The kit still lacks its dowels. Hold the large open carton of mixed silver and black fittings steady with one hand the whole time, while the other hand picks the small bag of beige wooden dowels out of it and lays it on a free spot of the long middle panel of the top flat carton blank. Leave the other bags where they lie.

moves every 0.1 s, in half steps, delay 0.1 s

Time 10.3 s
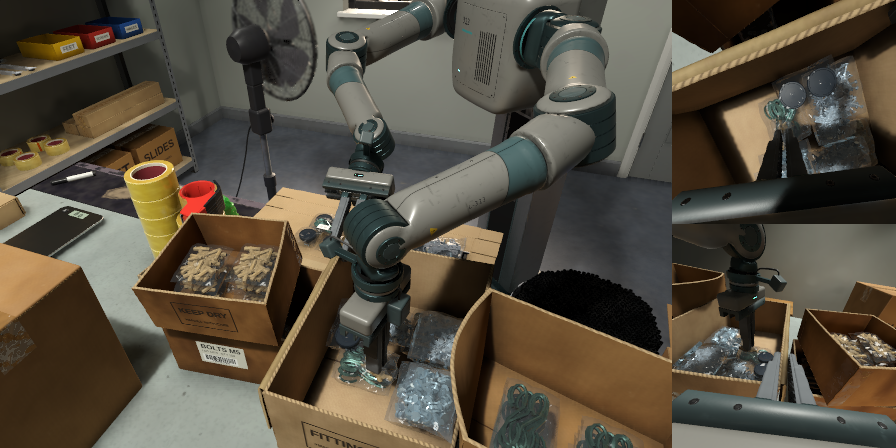C536 R494632403470543415406500533014e502584543 L509657365500600501553500585007e584574405

hold
hold
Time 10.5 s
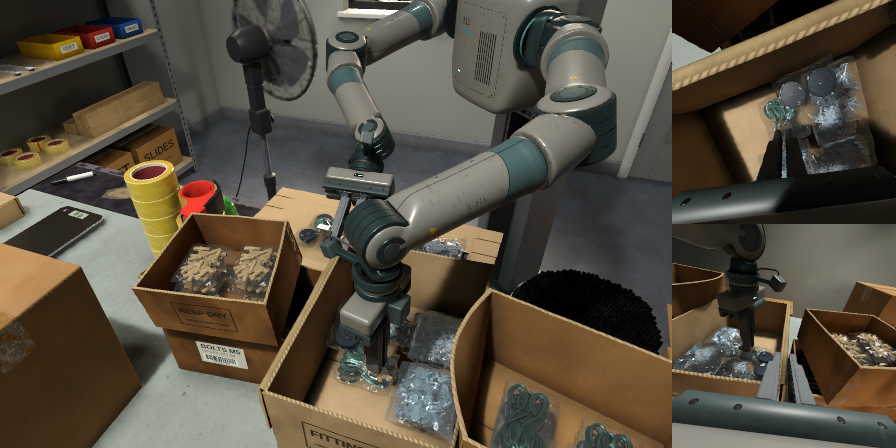C536 R494632403470543415406500533014e502584543 L509657365500600501553500585007e584574405

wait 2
L500496502
L501484504
L501470504
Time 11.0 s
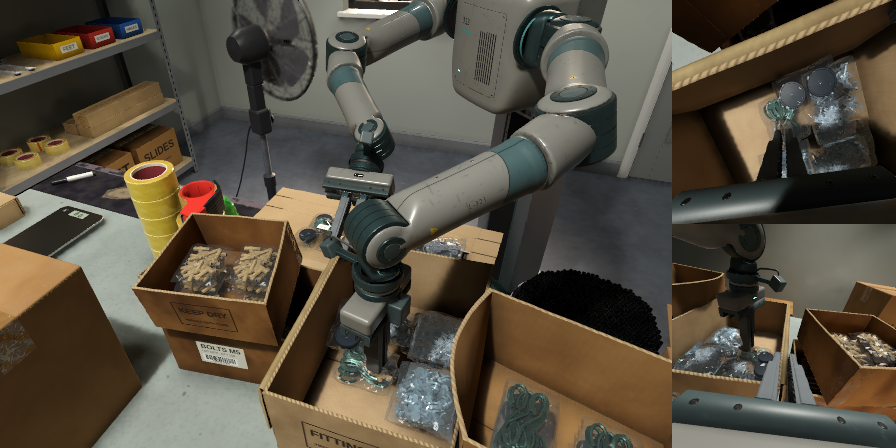C536 R494632403470543415406500533014e502584543 L509657365500600501553500585007e584573405

L501450504
L502430502
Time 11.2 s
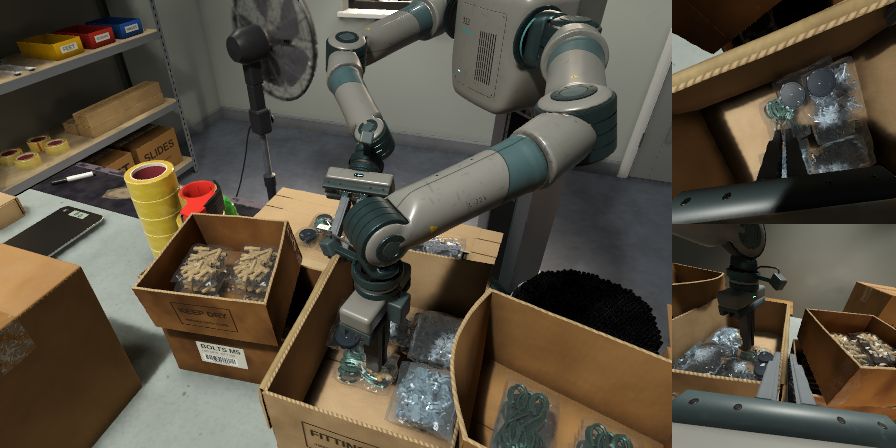C536 R494632403470543415406500533014e502584543 L509655365500600501553500585007e584572405

L502406504
L501388504e493452505
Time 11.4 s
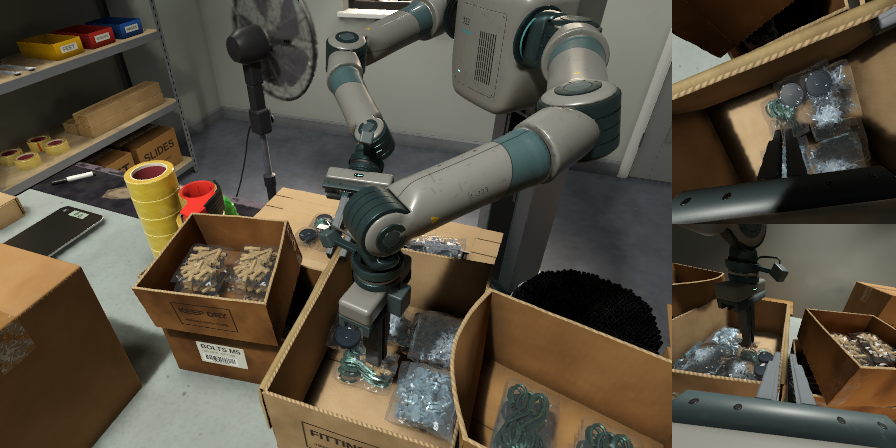C536 R494632403470543415406500533014e502584543 L509650365500600500553500585007e585569404

L497374508e491444509
L494370515e485442512
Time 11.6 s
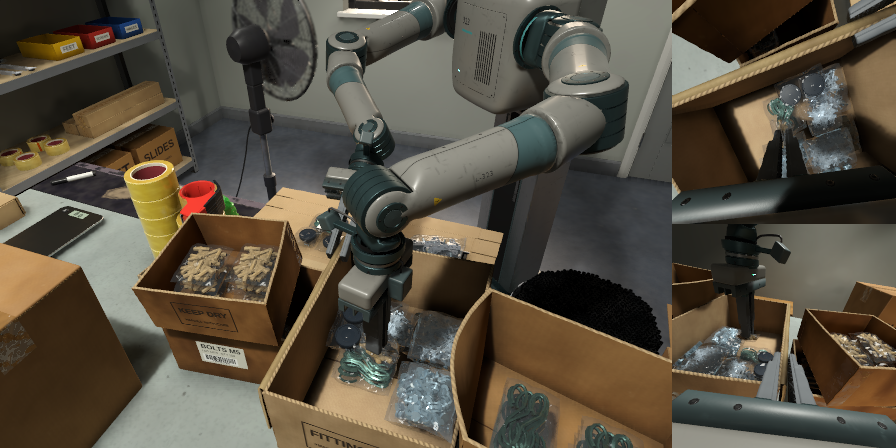C536 R494632403470542415406500533014e502584543 L509640365500600500553500585007e585565405

L486378528e480448515
L477394539e472454518
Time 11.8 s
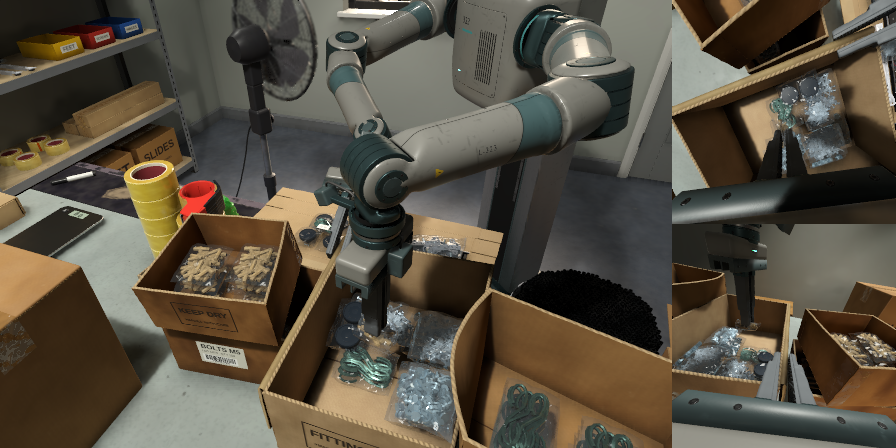C536 R494632403470542415406500533014e502584543 L508630366499600500553500585007e585560405

L473422544
L475448542
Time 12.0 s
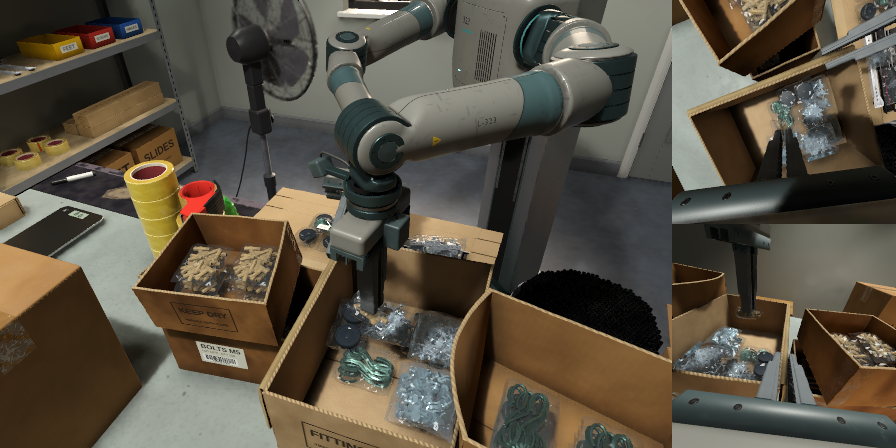C536 R494632403470542415406500533014e502584543 L506622369499600500553500585007e583556406

L484472528
hold
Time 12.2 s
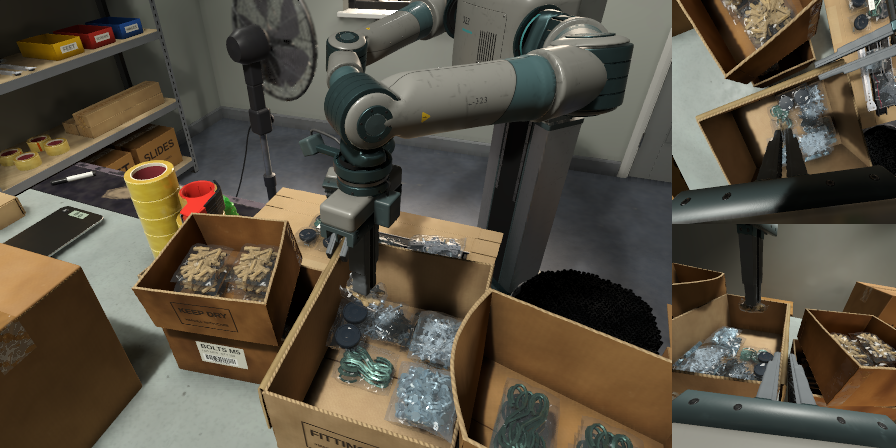C536 R494632403470542415406500533014e502584543 L504618372500600500553500585007e582555407

hold
hold
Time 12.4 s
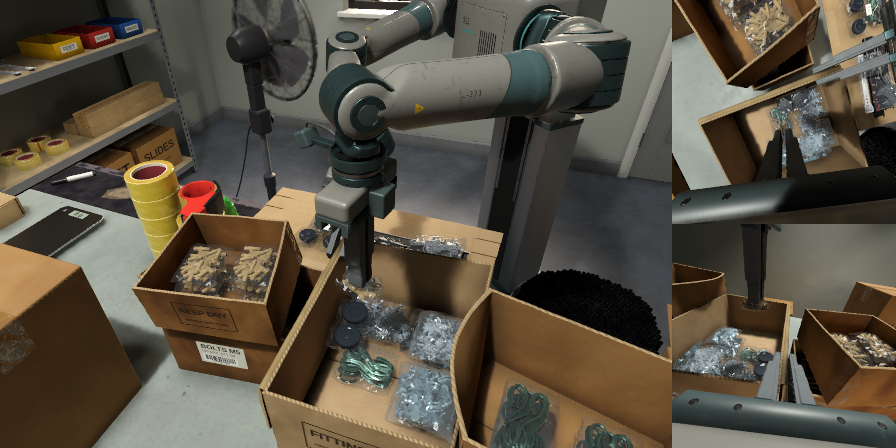C536 R494632403470542415406500533014e502584543 L503617373500600500553500585007e582555407

hold
hold
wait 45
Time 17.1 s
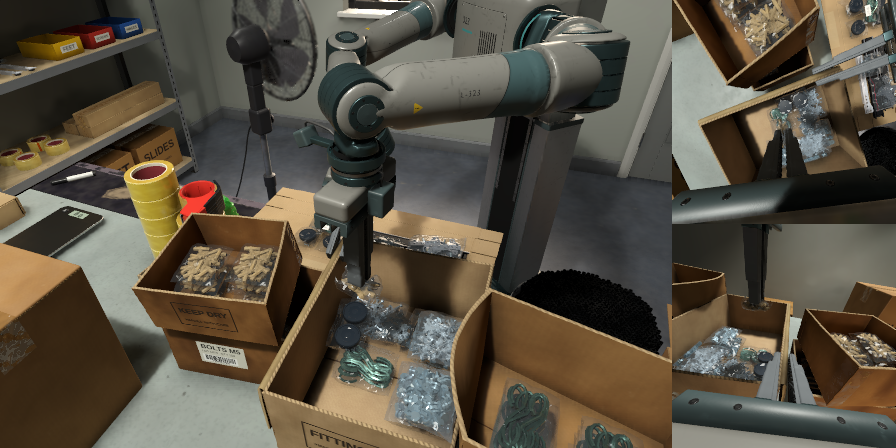C536 R494632403470542415406500533014e502584543 L503617373500600501553500585007e582555407

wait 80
R499498504500500500497
hold
hold
hold
hold
hold
hold
hold
Le489494506
Le489480509
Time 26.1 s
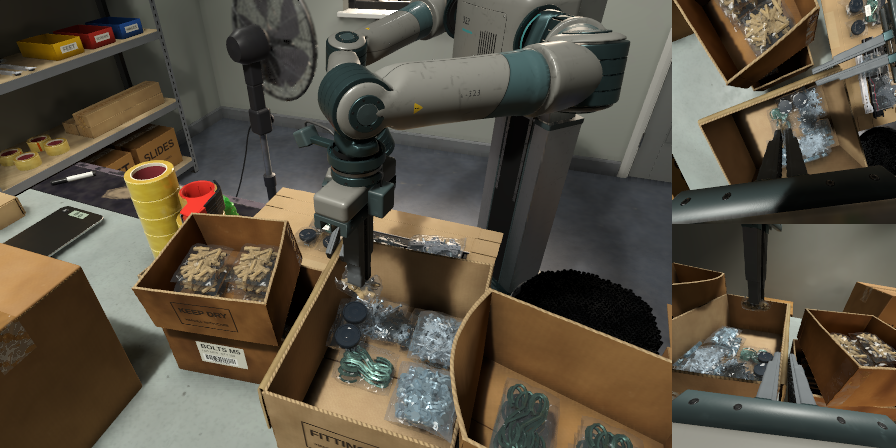C536 R494632403470542415406500533014e502584543 L503617373500600501553500585007e582554407

Le489474511
Le490468513
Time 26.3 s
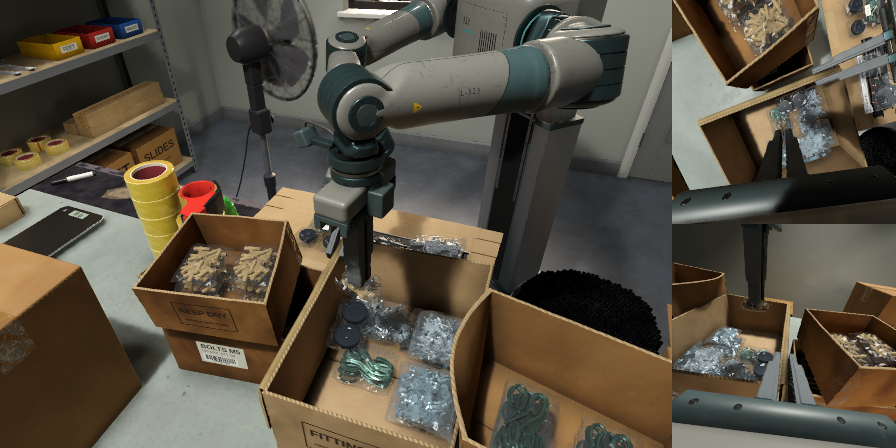C536 R494632403470542415406500533014e502584543 L503617373500600501553500585007e581552408

hold
Le486472514
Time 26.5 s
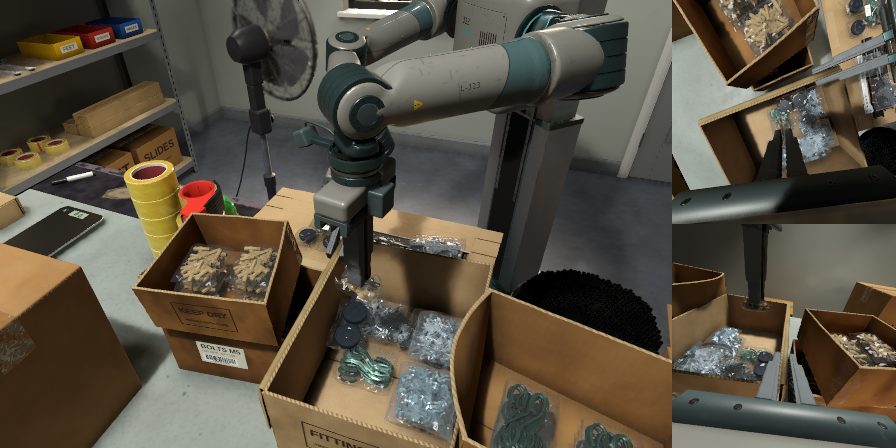C536 R494632403470542415406500533014e502584543 L503617373500600501553500585007e581549409

Le484470516
L497494510498500500497
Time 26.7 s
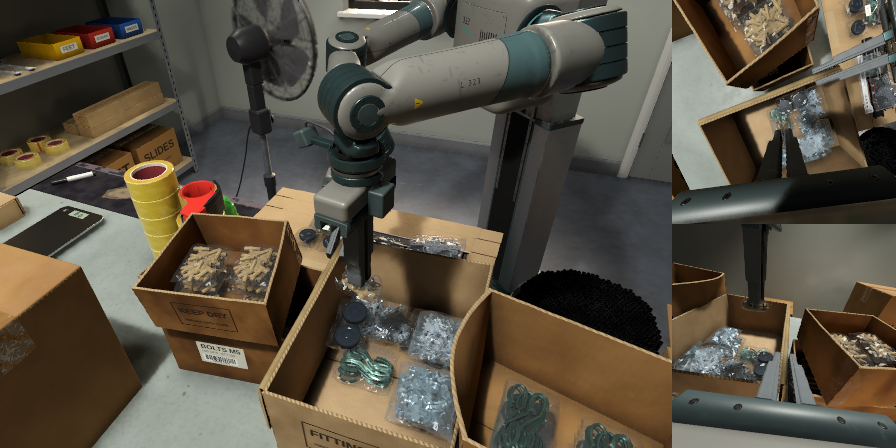C536 R494632403470542415406500533014e502584543 L503617373500600501553500585007e581546410

L489492522
L475488542e479508507
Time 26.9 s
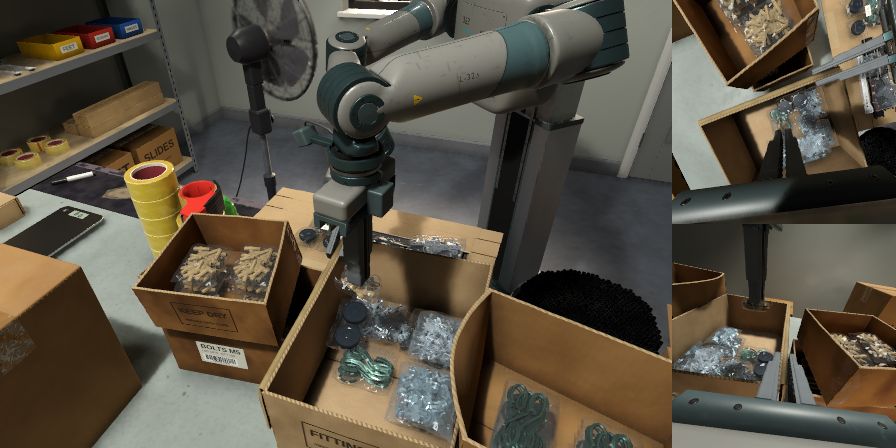C536 R494632403470542415406500533014e502584543 L503617374500600500553500585002e580544410

L456484566500500500505e467516510
L441478586500498500500
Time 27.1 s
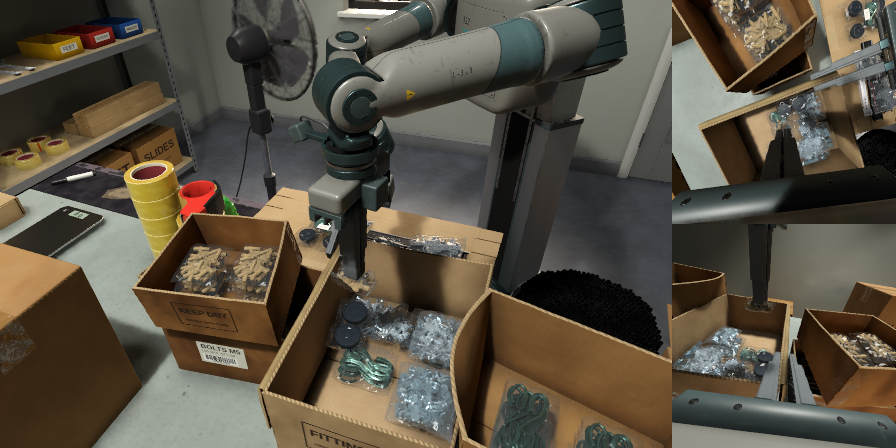C536 R494632403470542415406500533014e502584543 L500616378500600500553500585003e579545411

L431476604
L426474612500496500500
